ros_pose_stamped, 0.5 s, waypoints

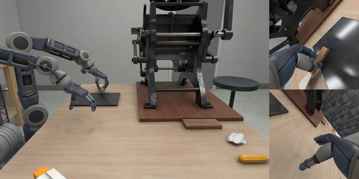R 508 -39 78, 3 5 -100, 100 -5 3, 81, tips 13 -11 103, 18 89 104, 3 90 105, -10 89 102. L 532 328 52, 0 0 -100, -99 -13 0, 17, tips 13 -23 105, 17 -53 105, 3 -51 105, -11 -49 102. Camera 720 -753 387, 1 95 -31, 100 -1 0
right_pose: {position: {x: 0.5082, y: -0.0394, z: 0.0784}, orientation: {x: -0.723, y: -0.690, z: -0.031, w: 0.008}}
right_gripper: {position: 0.0806}
right_thumb: {thumb_x: 0.0126, thumb_y: -0.0108, thumb_z: 0.1031}
right_index: {index_x: 0.0179, index_y: 0.0888, index_z: 0.1040}
right_middle: {middle_x: 0.0030, middle_y: 0.0896, middle_z: 0.1053}
right_ring: {ring_x: -0.0102, ring_y: 0.0895, ring_z: 0.1020}
left_pose: {position: {x: 0.5322, y: 0.3284, z: 0.0520}, orientation: {x: -0.751, y: 0.661, z: 0.000, w: 0.001}}
left_gripper: {position: 0.0167}
left_thumb: {thumb_x: 0.0128, thumb_y: -0.0227, thumb_z: 0.1047}
left_index: {index_x: 0.0169, index_y: -0.0528, index_z: 0.1055}
left_middle: {middle_x: 0.0031, middle_y: -0.0513, middle_z: 0.1051}
left_ring: {ring_x: -0.0112, ring_y: -0.0486, ring_z: 0.1024}

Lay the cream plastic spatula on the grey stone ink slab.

right_thumb: {thumb_x: 0.0131, thumb_y: -0.0104, thumb_z: 0.1036}
right_index: {index_x: 0.0179, index_y: 0.0890, index_z: 0.1040}
right_middle: {middle_x: 0.0030, middle_y: 0.0898, middle_z: 0.1053}
right_ring: {ring_x: -0.0102, ring_y: 0.0897, ring_z: 0.1019}
left_pose: {position: {x: 0.5215, y: 0.2343, z: 0.0518}, orientation: {x: -0.750, y: 0.661, z: -0.001, w: -0.001}}
left_gripper: {position: 0.0017}
left_thumb: {thumb_x: 0.0117, thumb_y: -0.0442, thumb_z: 0.0975}
left_index: {index_x: 0.0168, index_y: -0.0393, index_z: 0.1007}
left_middle: {middle_x: 0.0034, middle_y: -0.0460, middle_z: 0.1030}
left_ring: {ring_x: -0.0106, ring_y: -0.0443, ring_z: 0.1008}
